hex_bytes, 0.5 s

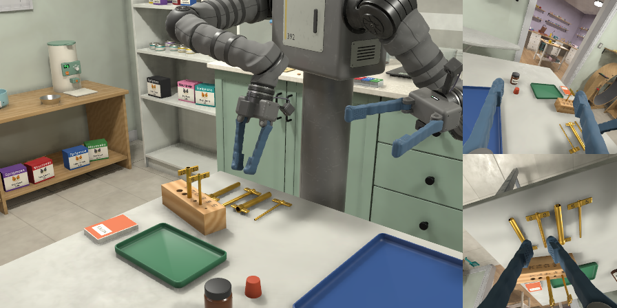R 23 450 1101, -23 93 -28, 67 -5 -74, 26. L 255 289 875, -91 15 -39, -41 -19 89, 124. Camera 526, -1 36 93, 100 2 0

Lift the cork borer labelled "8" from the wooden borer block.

81982986782A7E87A9DCA800800800800800800000
